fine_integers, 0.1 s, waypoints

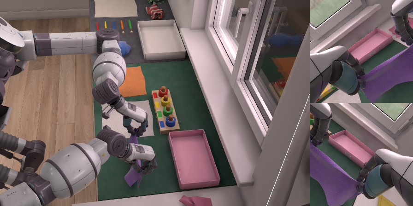R 718 -341 127, 0 0 -100, 98 22 0, 0, tips 22 48 152, 30 68 154, 6 68 153. L 696 -147 127, 1 0 -100, -100 0 -1, 0, tips 22 -50 151, 30 -70 153, 6 -66 153. Base. Camera 675 -1175 1287, 7 72 -69, 100 -6 4
71795,-34082,12713,19647,24470,28,0,2224,4770,15208,3023,6782,15382,556,6826,15339,69617,-14705,12734,-22203,22183,-89,0,2219,-5047,15147,3034,-7005,15347,565,-6601,15334,0,0,0

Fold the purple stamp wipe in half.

73562,-33912,10826,19496,24312,378,80,2297,5651,14929,2985,6202,15177,569,6640,15262,71492,-14523,10822,-22174,22164,-43,81,2284,-5660,14947,2999,-6501,15170,577,-6692,15322,57,3,-3
